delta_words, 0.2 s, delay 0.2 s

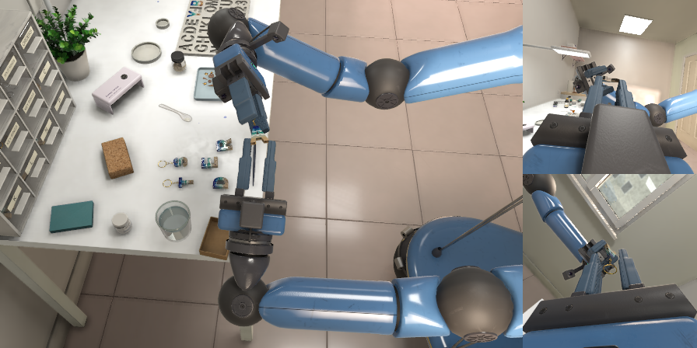R -9 510 453, 21 -2 -98, -46 -89 -8, 30. L 0 523 410, 10 -55 83, 100 4 -9, 24. Camera 798, 0 82 57, 100 -1 0

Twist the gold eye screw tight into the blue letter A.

R right 0 tipnear 12 cw 1 tipleft 54 L right 0 close 24
